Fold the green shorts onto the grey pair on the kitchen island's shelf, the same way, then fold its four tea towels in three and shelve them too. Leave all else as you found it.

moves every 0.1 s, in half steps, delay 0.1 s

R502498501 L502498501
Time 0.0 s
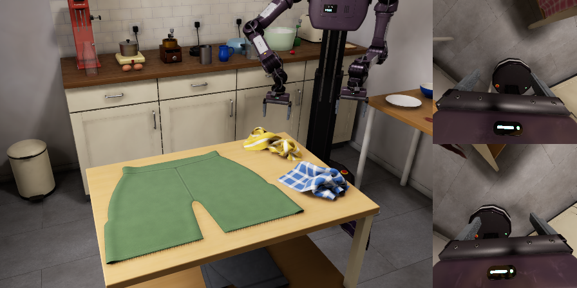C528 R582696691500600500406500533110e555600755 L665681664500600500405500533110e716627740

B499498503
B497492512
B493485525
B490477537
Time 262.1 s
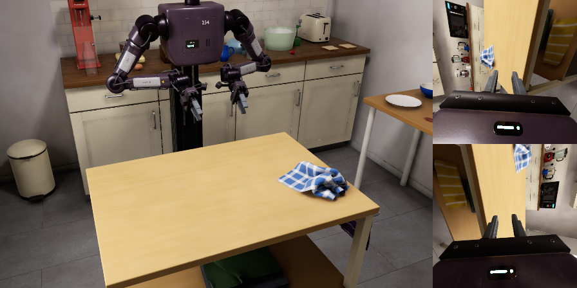C528 R487665624541547422517412456030e386648689 L537666644523547415482588543030e568644761

B507501501
B517503502
B527505503
B536506504
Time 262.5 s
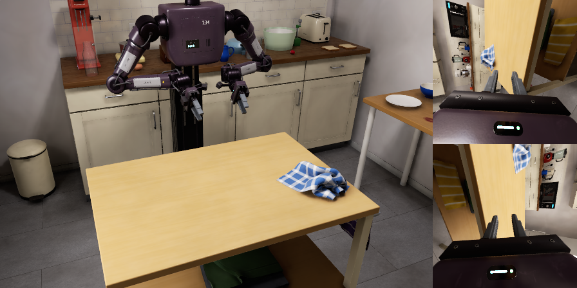C528 R490665621541546422517412456030e390648683 L540665641524546415482589543030e572644756

B544508505
R502502496 B550509506
B554510507
B556510507
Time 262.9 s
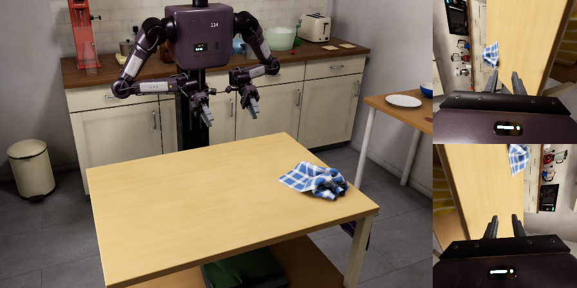C528 R505666600543547423518412456030e402648663 L554665621525547415481588543030e583644739

B555510507
B553509506
B550509506
B544508505
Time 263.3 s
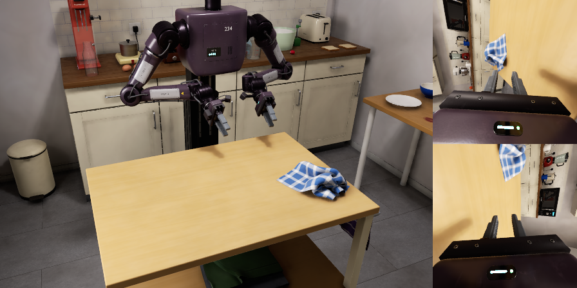C528 R519666582544547423519412457030e416648641 L568666604527547416481588543030e595644721

B536506505
B527505504
B517503502
B507501500
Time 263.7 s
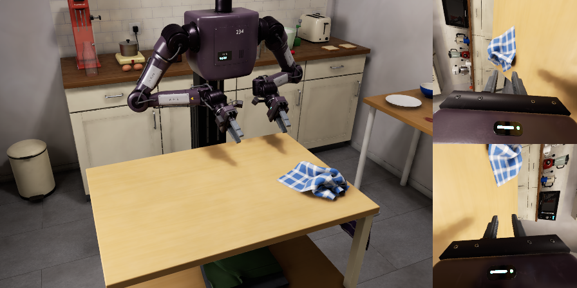C528 R529666570545547424519412457030e424647630 L578666592528547416480588543030e602644711

hold
hold
hold
hold
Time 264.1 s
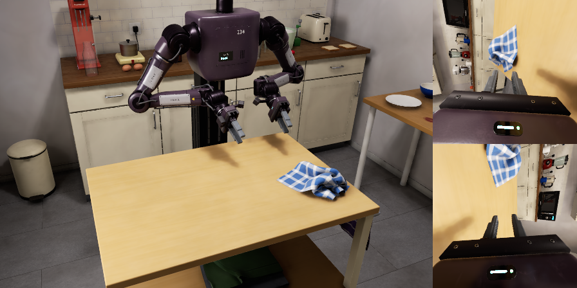C528 R528665570545547424519412457030e424647629 L577665593528546416480588542030e602644711

hold
hold
hold
hold
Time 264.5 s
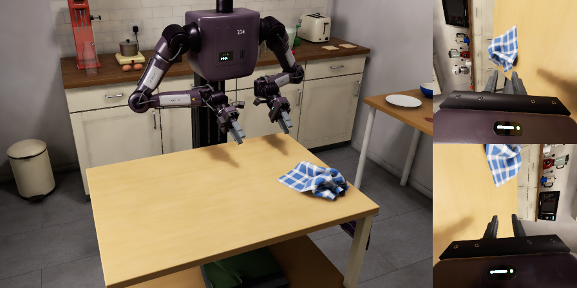C528 R529666569545547424519412457030e424648629 L578666592528547416480588542030e602644711

hold
R504500495506498501500 L503500493504506502500
R508502491512496503500 L508502486509510504500
R513502486517494505500 L513502480513514506500
